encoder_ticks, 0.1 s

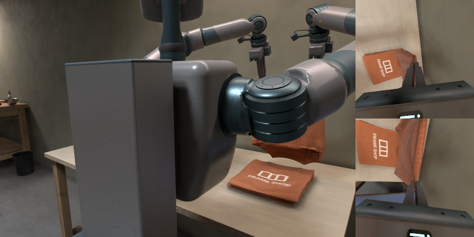R joints 112 28 -86 76 -91 93 -44, 764 -186 435, 37 0 -93, 93 2 37, 6. L joints 115 14 -92 70 93 -90 -32, 758 46 436, 37 1 -93, 93 2 37, 5. Torso joints 707. Base. Camera -419 -406 503, 76 62 -19, 63 -77 -3
3317,2367,1066,2913,1009,3106,1553,6,3354,2204,1003,2845,3103,1025,1681,5,707,0,0,2048

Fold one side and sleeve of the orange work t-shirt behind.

3317,2369,1066,2913,1009,3106,1551,5,3354,2202,1003,2843,3103,1025,1682,1,707,0,0,2048
